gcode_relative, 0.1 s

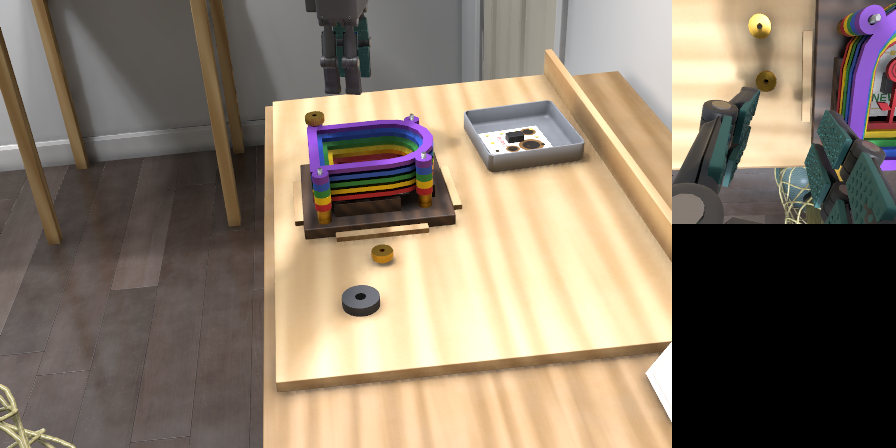R 751 -69 147, 0 -1 -100, -64 -77 1, 50. Camera 277 -1131 640, 32 78 -54, 90 -42 -8

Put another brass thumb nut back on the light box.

G91 G1 X6.5 Y3.6 Z-11.6 A-0.1 B0.1 C11.6 S49.9
